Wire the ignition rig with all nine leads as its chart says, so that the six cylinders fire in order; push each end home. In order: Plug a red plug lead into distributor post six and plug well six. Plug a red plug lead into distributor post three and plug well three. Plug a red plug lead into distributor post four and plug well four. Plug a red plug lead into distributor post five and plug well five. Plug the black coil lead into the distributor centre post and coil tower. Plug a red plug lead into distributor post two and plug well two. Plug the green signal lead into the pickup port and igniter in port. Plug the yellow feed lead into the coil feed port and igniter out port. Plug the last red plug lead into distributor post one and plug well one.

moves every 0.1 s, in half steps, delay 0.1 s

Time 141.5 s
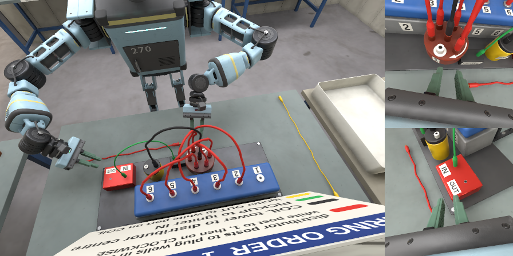C558 R394672319563578493491499400019e325616391 L502666346495578438400498506026e569609420

R442492541500496515500 L593482550513496501500e553480579
R446494542500496515500 L595486550513496501500e548480582
R451496542501496517500 L593488550513496501500
R453494541500496520500 L594490552515496500500
R453494543500498520500 L594492552515496500500
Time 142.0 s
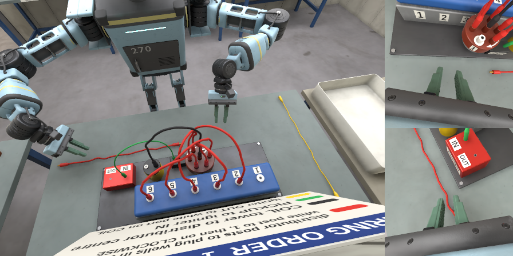C558 R379669331550587495495497400019e315611401 L528661360496585448400497503026e583605443

R455496542500496520500 L595496551515496500500
R459496540501496522500 L595498551515494500500
R464496538499496522500e482480523 L594500552515494500500
R466494537499496522500 L593504555515496500500
R468496536500496524500 L593506555515496500500
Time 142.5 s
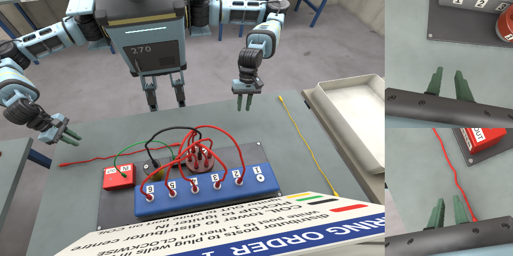C558 R368668342531595496499496400019e309607409 L554661374498592461400497498026e588605465

R469498534501494526500 L591508556515494500500
R472498530500494529500 L592512558515494500500
R475498527500496529500 L590516558518494501500
R478498525500494529500 L588518559518494501500
R478500523501494530500 L589522561518494501500
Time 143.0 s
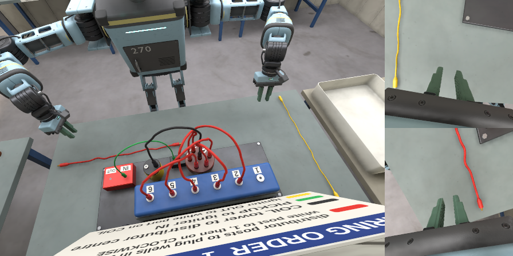C558 R361667350506600496506496400019e308605411 L579664390499597475400497492026e588606480

R480502518499494531500 L585524563518494501500
R482502513500494533500 L581528564517494499500
R482504508500494535500 L580530567517494499500
R484504503500494535500e510500482 L577534569518494501500e497508517
R485504500499494536500e525496467 L575536569520494500500
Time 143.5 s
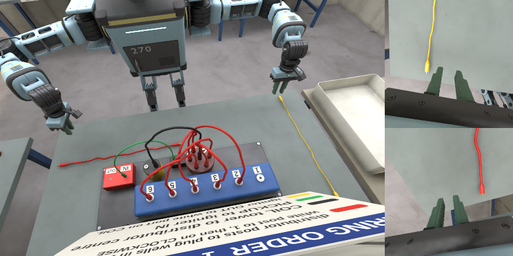C558 R355667353475597495512498401019e311605406 L602672408499600491401498486026e587606487

R488504499500494533500 L570532563517496499500
R492502497501496522500 L543522542511496500500
R497500499 L515504513504498500500
hold
hold
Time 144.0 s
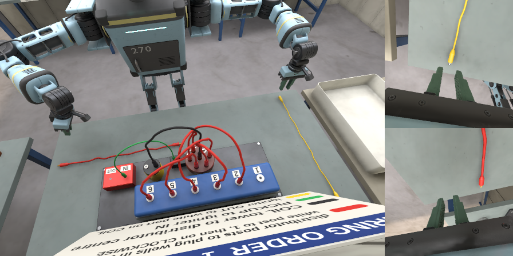C558 R354668353460591494515500401019e314604401 L612676417499600500401499484026e586607488

hold
hold
hold
R501500502
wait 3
L501542487499500498497
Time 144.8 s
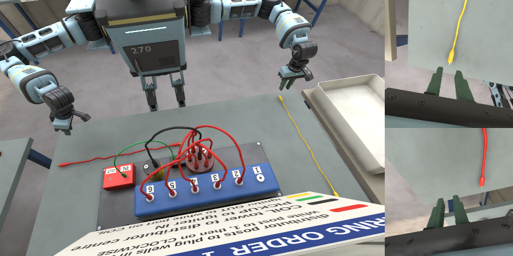C558 R354668353460591494516500401019e314604401 L612677417500600500401500484026e586607488

L500580476499500498497
L502574479
L501548488
L500528496
L498520501
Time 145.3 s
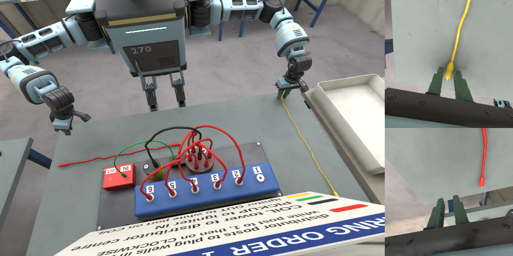C558 R354668353460591494515500401019e314604401 L612692413500600500401500484023e588608480

L500510500
L500508500
L500508500500500500477
hold
hold
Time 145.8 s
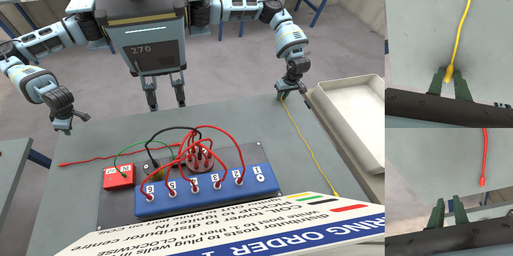C558 R354668353460591494515500401019e314604401 L611692413500600499401500484011e588608480

hold
hold
hold
L501462493494494511500
L502416486490488522500
L501392482487486525500
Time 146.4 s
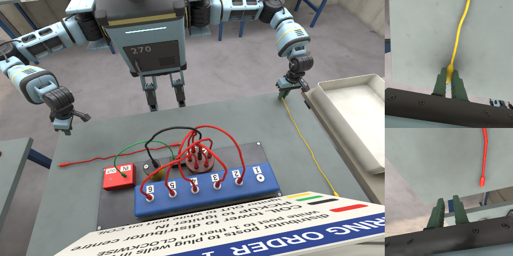C558 R354668353460591494516500401019e314605401 L612684411492600495403491479011e587607482

L498390481485486526500
L498390481486484528500
L500392480486484528500
L497392479485486526500
L496392477487486525500
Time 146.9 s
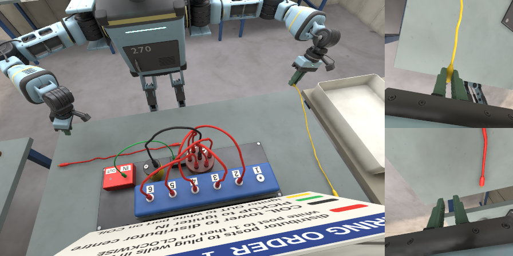C558 R354668353460591494515500401019e314604401 L611654406469593479412464469011e587605482

L494392476487486525500
L493392475487486525500
L493392475487486525500
L490394474485486526500
L488394473486484528500
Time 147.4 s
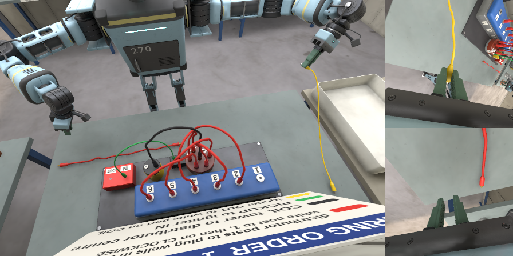C558 R354668353460591494515500401019e314604401 L610624399452579463429440464011e588602475

L485396472484484529500
L481400471484484529500e501482482
L478406470484484529500e497482488
L473414470484484529500e499490498
L470426472485482531500e500500509
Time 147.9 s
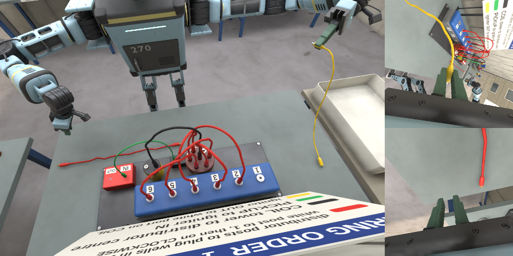C558 R354668353460591494515501401019e315604401 L604597392440558445454419465011e588598470

L464432474483482532500
L460440479483484530500
L454456481484484529500
L448468482486484528500e499522551
L438480484493486523500e497522547
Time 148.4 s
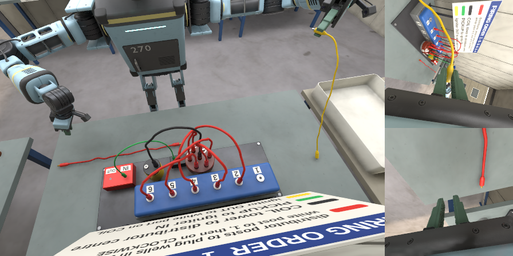C558 R354668353460591494515500401019e315604401 L592582385437531429484405472011e587601480

L426494487500490515500e496518539
L413504493511494506500e497510528
L404518495523498496500e499504512
L399522495527500492500e502498499
L395526497530500493500e503492488
